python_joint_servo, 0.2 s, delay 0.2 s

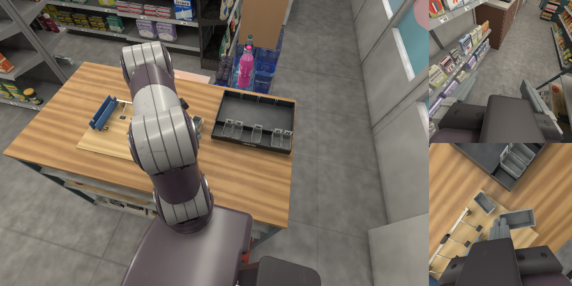R joints 58 14 59 75 -38 31 106, 209 -559 1016, -22 -25 -94, -75 66 0, 3. L joints 64 -8 41 131 -61 -51 16, 337 411 1183, 85 18 -50, 21 -98 0, 94. Torso joints 851. Base. Head -75 58. Camera -42 -67 1713, 13 -51 -85, -97 -26 0
right.servo_j([1.009, 0.252, 1.027, 1.316, -0.660, 0.548, 1.852])
right.gripper.move(0.003)
left.servo_j([1.122, -0.139, 0.723, 2.281, -1.066, -0.897, 0.275])
left.gripper.move(0.094)
torso.move(0.851)
base.move(0.000, 0.000, 0.000)
head.move(-1.311, 1.015)

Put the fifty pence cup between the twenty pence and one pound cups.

right.servo_j([1.272, 0.282, 1.012, 1.284, -0.662, 0.560, 1.835])
right.gripper.move(0.000)
left.servo_j([1.121, -0.140, 0.723, 2.281, -1.065, -0.896, 0.275])
